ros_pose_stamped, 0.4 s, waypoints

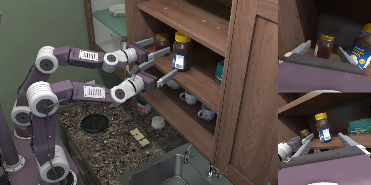R 576 -149 768, 96 28 0, 28 -96 0, 110. L 685 38 758, 100 6 0, 6 -100 0, 109. Camera -75 -1086 1446, 41 71 -57, 86 -52 -3
right_pose: {position: {x: 0.5756, y: -0.1487, z: 0.7675}, orientation: {x: -0.701, y: -0.099, z: -0.700, w: 0.099}}
right_gripper: {position: 0.1100}
left_pose: {position: {x: 0.6852, y: 0.0377, z: 0.7576}, orientation: {x: -0.708, y: -0.022, z: -0.705, w: 0.023}}
left_gripper: {position: 0.1094}

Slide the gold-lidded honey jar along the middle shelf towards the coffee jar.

right_pose: {position: {x: 0.5731, y: -0.1487, z: 0.7684}, orientation: {x: -0.700, y: -0.100, z: -0.700, w: 0.099}}
left_pose: {position: {x: 0.5968, y: 0.0316, z: 0.7635}, orientation: {x: -0.708, y: -0.023, z: -0.705, w: 0.024}}
